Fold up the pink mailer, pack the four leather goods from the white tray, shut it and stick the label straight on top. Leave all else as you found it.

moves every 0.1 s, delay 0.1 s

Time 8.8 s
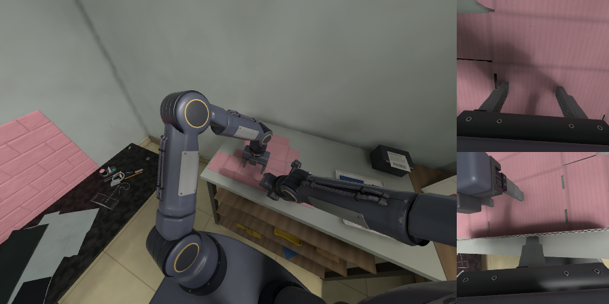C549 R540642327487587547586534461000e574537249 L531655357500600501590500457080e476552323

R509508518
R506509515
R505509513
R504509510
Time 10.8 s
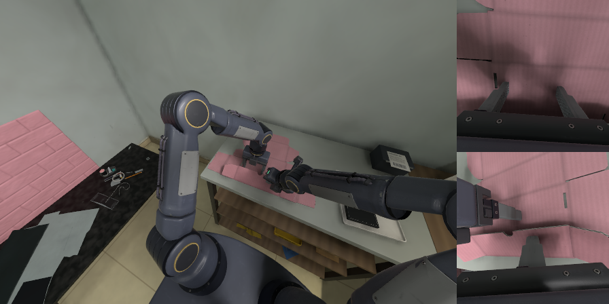C549 R544648336484586548584538462000e576541259 L531655357500600501590500457080e476552323

R499492496500499500500
R498490493
R497490490
R493490483500500499500
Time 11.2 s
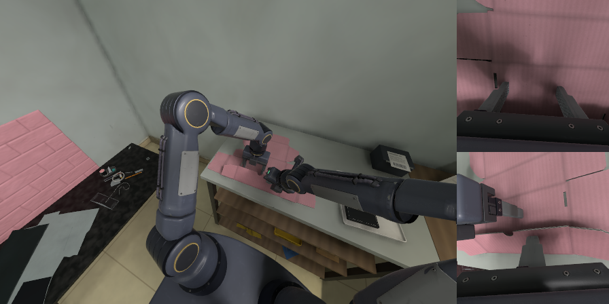C549 R544646335483586548585538462000e578540256 L531655357500600500590500457080e476551323

R490490477499500497500
R488494474497499493500
R490496474496500491500 L498503498
R500487476497502496500 L500490501
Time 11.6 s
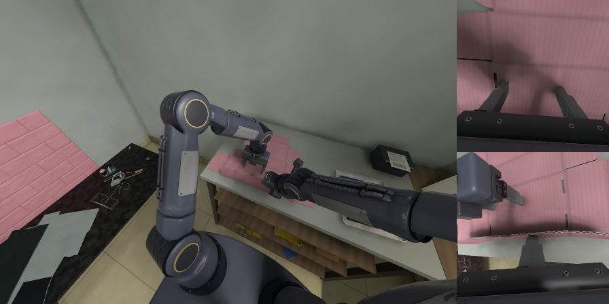C549 R540642326487588546586533462000e574537249 L531655357500600501590500457080e476551323

R511476479499504503500 L501475504
R521477487499510513500 L502465501500508499500
R525486496498516521500 L498467494500518497500
R526491503496519526500 L495477489500526496500
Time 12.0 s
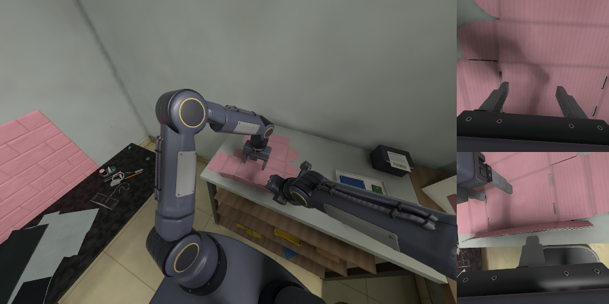C549 R544635318487589545582535455000e578535236 L531647358500600500588500453080e473549321

R525493505495519526500 L493487485500529496500e477495495
R525493506493519526500 L492491483500531496500
R524493505492518526500 L492492482501531496500
R524493505491517526500 L492492482501530495500
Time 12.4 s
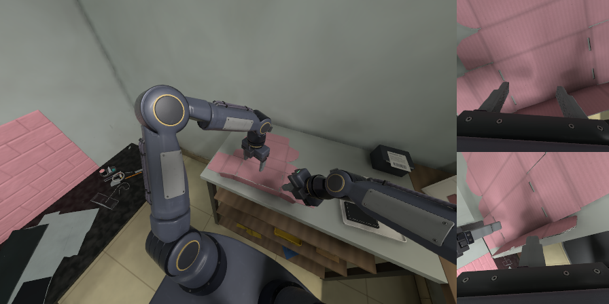C549 R555632320467583544549555433000e586538231 L528639352506600499562495422080e464547317

R525493505489517526500 L492492483502530495500
R524493505487516526500 L492492483502531495500
R524493505486516525500 L492493482503531495500
R524494505486515524500 L493493483503530495500
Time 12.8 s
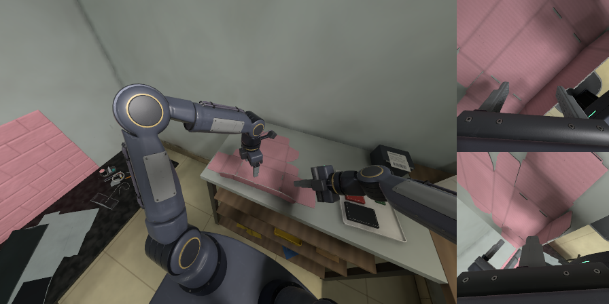C549 R565629322448574542508554416000e592541233 L525636345513599497521495402080e456544313

R523494506485514524500 L493493483503530495500
R522495508483514524500 L492498483504530495500
R519496509481513523500 L492506484504528495500
R518498511480513523500 L495518489503519497500
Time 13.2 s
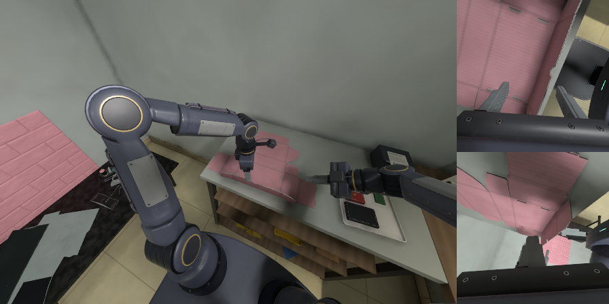C549 R574626325434563540478534409000e599545240 L523634339518598496483499402080e449543308

R517499513479512522500 L498527495502510498500
R516500514479512522500 L500530499
R513500515479511521500 L499526500
R512501517477511520500 L499516499
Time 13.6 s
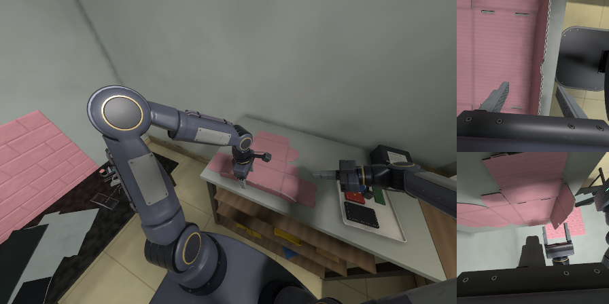C549 R583626331421549536454490412000e606552249 L521644335521598495460504409080e449544311

R511502518476510519500
R509503520476510519500
R507504521476509519500
R506506523474508519500
